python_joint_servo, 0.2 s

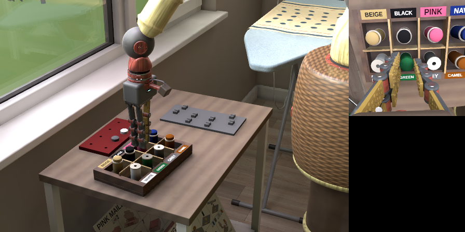R joints -36 36 32 78 -1 34 43, 538 369 853, 0 -1 -100, -10 -99 1, 23. Torso joints 294. Camera -85 1468 1541, 39 -81 -44, -90 -43 -1
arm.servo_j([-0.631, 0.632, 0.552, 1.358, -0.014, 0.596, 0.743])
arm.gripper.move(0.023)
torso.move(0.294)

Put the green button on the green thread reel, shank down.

arm.servo_j([-0.649, 0.627, 0.567, 1.376, -0.002, 0.576, 0.751])
arm.gripper.move(0.016)
